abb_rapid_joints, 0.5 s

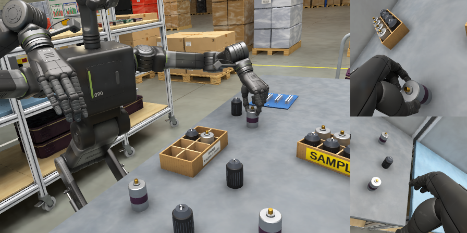R joints 122 62 -81 104 -96 89 -139, 498 -304 252, 0 1 -100, 100 0 0, 96, tips 15 -12 123, 21 106 124, 4 106 125, -13 107 122, -28 104 102. L joints 71 63 -52 102 69 -72 21, 546 323 62, 0 0 -100, -97 23 0, 22, tips 15 -21 124, 16 -72 125, 7 -43 71, -10 -40 63, -21 -40 57. Torso joints 217. Base. Camera 1139 -531 456, -72 59 -36, 66 75 -9
T_ROB_R: MoveAbsJ [121.6,62.3,-81.3,103.8,-95.8,89.1,-138.8], vmax, fine, tool0;
T_ROB_R: g_MoveTo 96.0;
T_ROB_R: Set_thumb [15.0,-12.0,123.1];
T_ROB_R: Set_index [21.1,105.6,124.2];
T_ROB_R: Set_middle [4.0,106.3,125.3];
T_ROB_R: Set_ring [-12.5,106.7,121.6];
T_ROB_R: Set_little [-28.1,104.4,102.2];
T_ROB_L: MoveAbsJ [70.9,62.8,-51.5,102.1,68.7,-72.3,20.6], vmax, fine, tool0;
T_ROB_L: g_MoveTo 21.7;
T_ROB_L: Set_thumb [15.0,-20.9,124.2];
T_ROB_L: Set_index [15.8,-71.7,124.9];
T_ROB_L: Set_middle [6.6,-43.4,71.1];
T_ROB_L: Set_ring [-10.1,-40.4,63.3];
T_ROB_L: Set_little [-21.1,-39.8,57.2];
Set_torso [217.3];
Set_base [0.0,0.0,0.0];

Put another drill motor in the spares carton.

T_ROB_R: MoveAbsJ [121.7,62.4,-81.2,103.8,-95.7,89.2,-138.8], vmax, fine, tool0;
T_ROB_R: Set_thumb [14.9,-12.0,123.1];
T_ROB_L: MoveAbsJ [82.5,58.7,-50.0,99.7,72.8,-84.2,20.7], vmax, fine, tool0;
T_ROB_L: g_MoveTo 6.4;
T_ROB_L: Set_thumb [16.2,-40.6,119.2];
T_ROB_L: Set_index [17.6,-52.8,119.9];
T_ROB_L: Set_middle [6.6,-43.4,66.0];
T_ROB_L: Set_ring [-10.1,-40.4,58.6];
T_ROB_L: Set_little [-21.1,-40.0,54.4];
Set_base [0.0,-0.1,0.0];
